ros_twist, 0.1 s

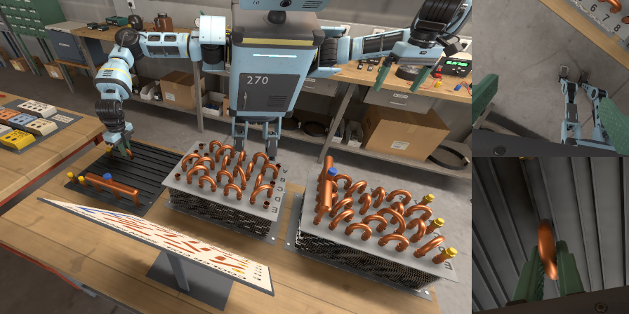R 309 -618 74, 1 0 -100, -93 37 -1, 14. L 409 331 440, 0 0 -100, 0 -100 0, 110. Base. Camera 1027 -200 705, -74 6 -67, 4 100 5

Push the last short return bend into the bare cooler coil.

right_twist: {linear: {x: 0.053, y: 0.190, z: 0.122}, angular: {x: 0.00, y: 0.00, z: 0.00}}
right_gripper: {position: 0.000}
left_twist: {linear: {x: 0.000, y: 0.000, z: 0.000}, angular: {x: 0.00, y: 0.00, z: 0.00}}
left_gripper: {position: 0.110}
cmd_vel: {linear: {x: 0.000, y: 0.000}, angular: {z: 0.00}}
